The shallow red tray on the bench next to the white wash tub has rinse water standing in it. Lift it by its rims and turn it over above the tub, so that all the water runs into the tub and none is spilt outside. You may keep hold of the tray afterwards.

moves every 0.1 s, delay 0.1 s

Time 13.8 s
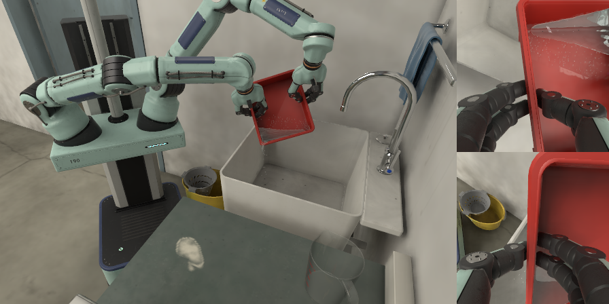C535 R529627500525577559595469500000t500490676i515511677m485511678e423576456 L576612501508586550402515490000t500510676i515488677m485488677e502530518

R504496506514500497500 L503490498514501497500
R504496505513500497500 L503490497514500497500
R504496505513500497500 L503490497514500497500
R504495504514500497500t500517491m500484492 L503491496514501497500
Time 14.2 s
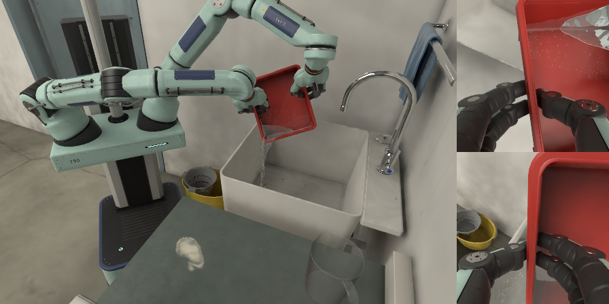C535 R532625503528563573594465494000t500490676i515511677m485511678e423583452 L578608500512574566402521494000t500510676i515488677m485488677e503533510

R504495505514500496500 L503491496514501497500
R504494504514501496500 L503491495514501497500
R503494505513501497500 L503491495513501497500
R504493504513501497500 L503490495513501496500
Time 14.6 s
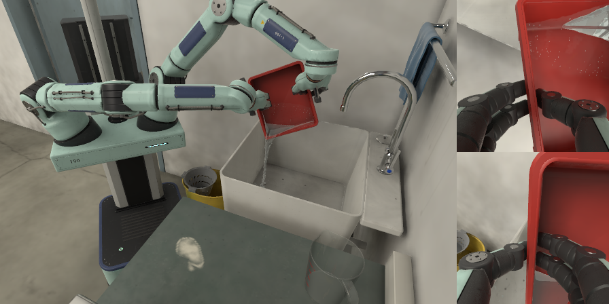C535 R534622505531547582592463487000t500490676i515511677m485511677e423589448 L579605499516562577403526499000t500510675i515488677m485488677e504536503

R504492505514501497500 L502489494514501497500
R504491504514501497500 L502489493514501497500
R504490504513501497500 L502489493514501497500
R504489505513501497500 L502488494514502497500
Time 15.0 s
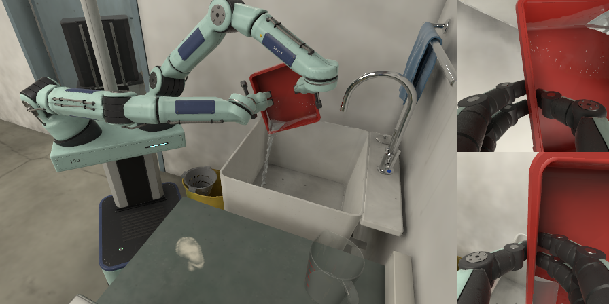C535 R536618507534529589590462478000t500490675i515511677m485511677e423596446 L580600497520545587405530506000t500510675i515488677m485488677e504540494

R504487505514501496500 L503487493514502497500
R505485505514502496500 L503485492514502496500
R506482506514502496500 L503483492515502496500
R506479506515503496500 L503480491516502496500
